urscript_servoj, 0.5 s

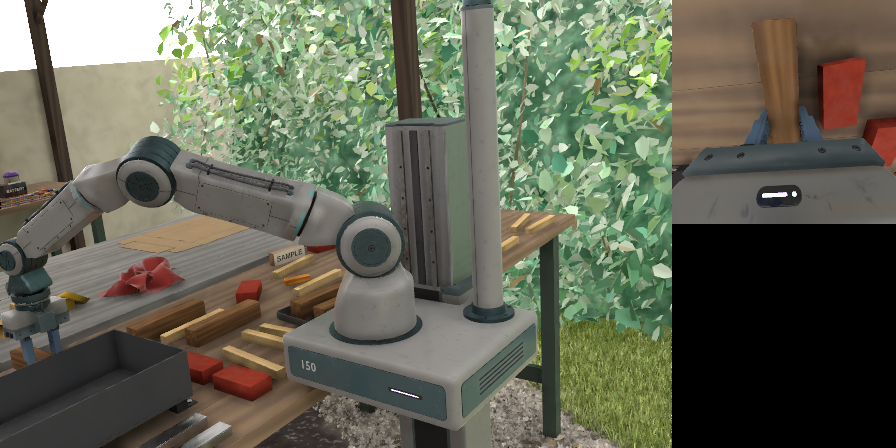R joints 49 62 -23 63 24 59 16, 385 -576 52, 0 0 -100, -100 -1 0, 39. Torso joints 549. Base. Camera 952 686 585, -74 -63 -24, -63 77 -9
servoj([0.8601, 1.0836, -0.4011, 1.1027, 0.4154, 1.0333, 0.2786])
rq_move(164)
set_torso([0.549])
set_base([0.000, 0.000, 0.0000])

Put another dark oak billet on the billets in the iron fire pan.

servoj([0.9525, 0.9084, -0.4168, 1.3164, 0.3910, 0.9992, 0.1303])
rq_move(186)
set_base([0.000, 0.000, -0.0002])
